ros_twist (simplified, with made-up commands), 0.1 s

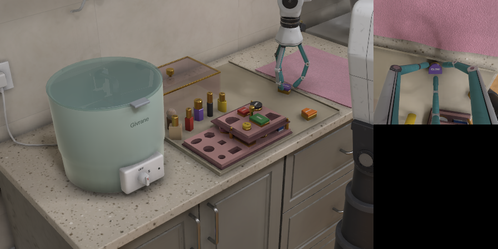R 477 -377 38, 0 0 -100, -89 46 0, 42, tips 0 -28 200, 24 14 200, -24 14 200. Base. Camera -387 1062 879, 58 -63 -51, -75 -66 -4

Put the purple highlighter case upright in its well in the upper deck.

twist: {linear: {x: -0.002, y: -0.002, z: -0.027}, angular: {x: 0.00, y: 0.00, z: 0.00}}
gripper: {position: 0.042}
thumb: {thumb_x: 0.000, thumb_y: 0.000, thumb_z: 0.000}
index: {index_x: 0.000, index_y: 0.000, index_z: 0.000}
middle: {middle_x: 0.000, middle_y: 0.000, middle_z: 0.000}
cmd_vel: {linear: {x: 0.000, y: 0.000}, angular: {z: 0.00}}
